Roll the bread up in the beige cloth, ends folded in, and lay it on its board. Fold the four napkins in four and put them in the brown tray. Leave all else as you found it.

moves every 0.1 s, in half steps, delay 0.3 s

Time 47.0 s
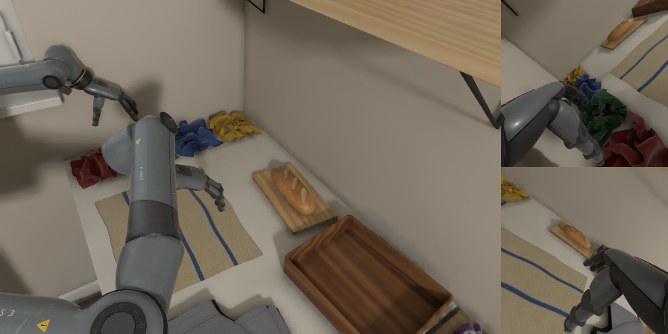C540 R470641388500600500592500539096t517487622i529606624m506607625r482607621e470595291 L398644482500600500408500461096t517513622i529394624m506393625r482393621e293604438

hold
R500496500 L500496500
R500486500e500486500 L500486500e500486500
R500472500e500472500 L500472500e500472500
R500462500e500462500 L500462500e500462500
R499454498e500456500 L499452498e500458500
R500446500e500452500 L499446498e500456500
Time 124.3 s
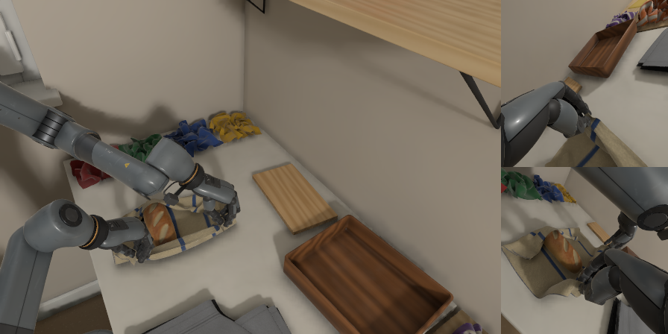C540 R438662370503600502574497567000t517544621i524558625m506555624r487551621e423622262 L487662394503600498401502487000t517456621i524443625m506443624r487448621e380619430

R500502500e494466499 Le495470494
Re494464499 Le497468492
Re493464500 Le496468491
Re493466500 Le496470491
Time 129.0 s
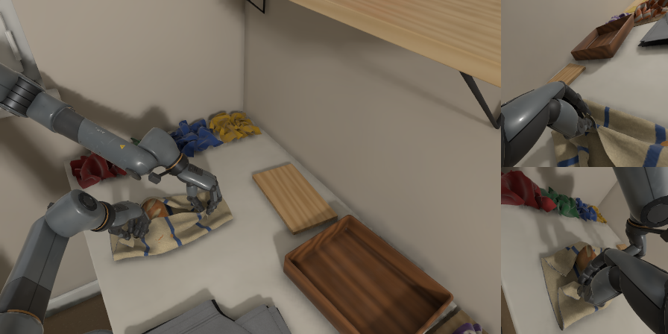C540 R427672392502600503549497587009t517534623i525560624m506560624r486560621e425610281 L474673414504599486400504495009t517465623i525440624m506440624r486440621e363601438

Rt500496500i500505500m500505500r500505500 Lt500504500i500495500m500495500r500495500
hold
R500498500t500495500i500505500m500505500r500505500 L499498498t500506500i501494500m500494500r499494500
R500496500t500493500i501506500m500506500r499506500 L500496500t500507500i501494500m500494500r499494500
R502492499t500495500 L500492500
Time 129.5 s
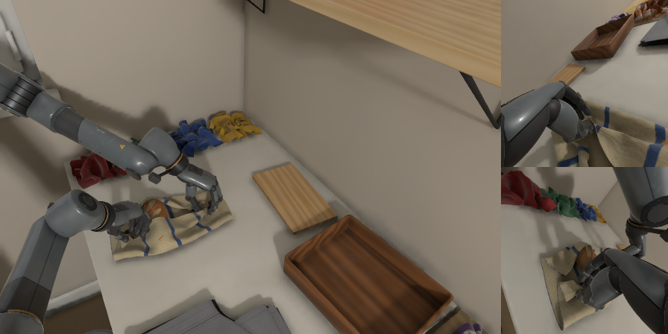C540 R427672392502600503549497587014t517531623i525562624m506562624r486562621e425610281 L474673414504599486400504495015t517469623i525438624m506438624r486438621e363601438

R500490497t500492500i501507500m500508500r499508500 L498490501t500507500i501493500m500493500r499493500
R501484494t500496500i500503500m500504500r500504500 L497484502t500504500i500496500m500496500r500496500
R501474492t500492500i501507500m500507500r499507500e513492490 L498474504t500508500i501492500m500492500r499492500
R500464487t500493500i501507500m500506500r499506500 L498464507m500493500
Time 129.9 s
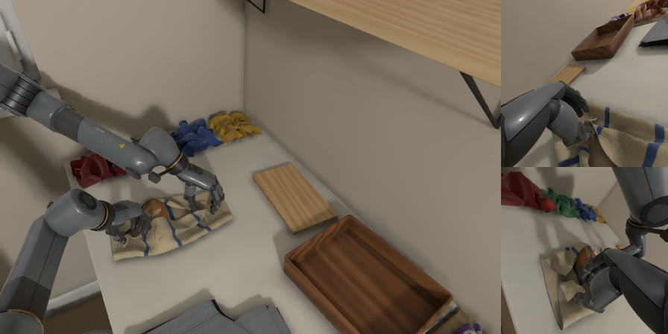C540 R427671392502600503549497587029t517524623i526570624m506570624r485570621e425609280 L474672414504599486400504495030t517477623i526430624m506430624r485430621e363601438

R501458482 L497458512m500495500r500495500e493478528
R501454474 L494454515e492474529
R503452470m500501500 L491452517
R502462476 L493462513
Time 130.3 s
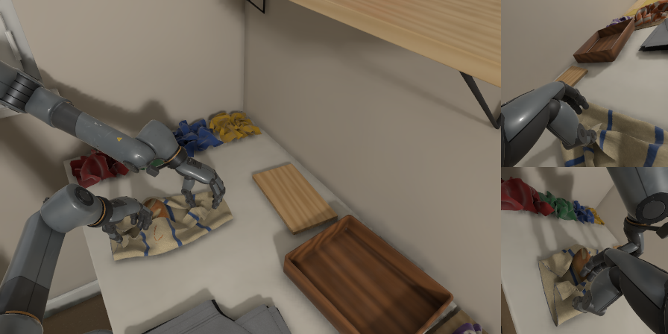C540 R428666390502600503549496587045t517516624i526577624m506577624r485578621e427608278 L473667415504599486400504495046t517484623i526422624m506422624r485422621e362599441

L498482507
hold
R500500500
R500500500
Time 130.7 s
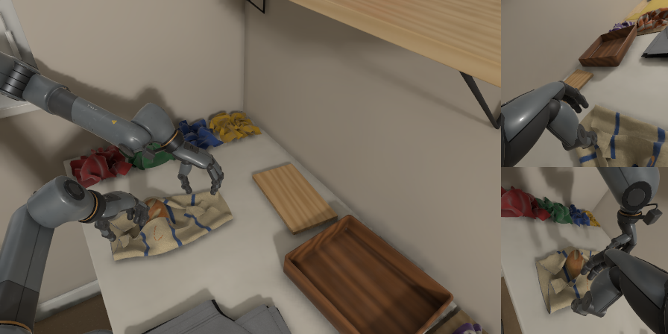C540 R428656384502600503549496587050t517514623i527580624m506580624r484580621e428605272 L472657418504599486400504495049t517486623i527421624m506420624r484420621e360595446

Le497512490
Le489532468
L499500498e485544451
Le486548443
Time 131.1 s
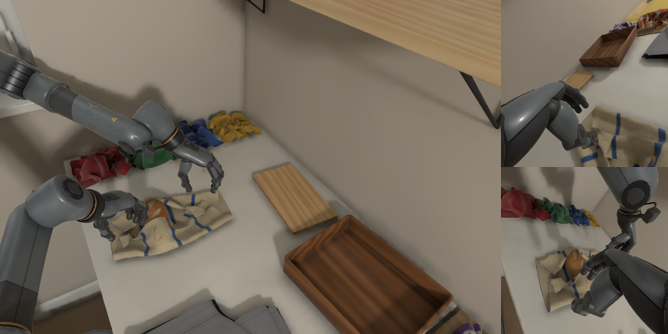C540 R428656384502600503549497587050t517513623i527580624m506580624r484580621e429605272 L472657419504599486400504495049t517486623i527421624m506420624r484420621e360594447

Le490546437
Le493544432
Le498540428
Le501530436
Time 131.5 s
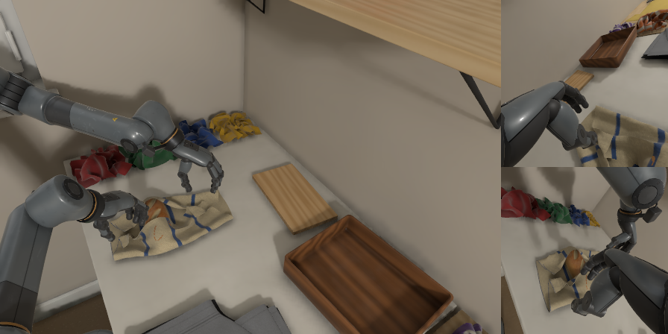C540 R428656384502600503549497587050t517513623i527580624m506580624r484580621e428605272 L472657419504599486400504495049t517486623i527421624m506420624r484420621e357602438

hold
hold
L500500500
hold
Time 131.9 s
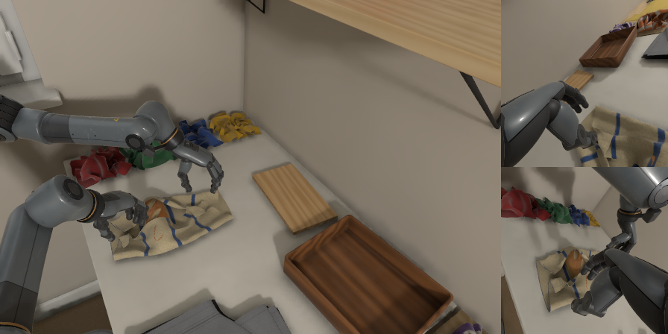C540 R428656384502600503549497587050t517513623i527580624m506580624r484580621e429605272 L472657419504599486400504495049t517486623i527421624m506420624r484420621e357611423

hold
R495502504500486500500t500501500i500499500 L509490518503498498500
R489506508498474501500i500500501r500499500 L515482539508494497500
R487506513498470501500t500505500i500498500m500499500 L519480548509492496500
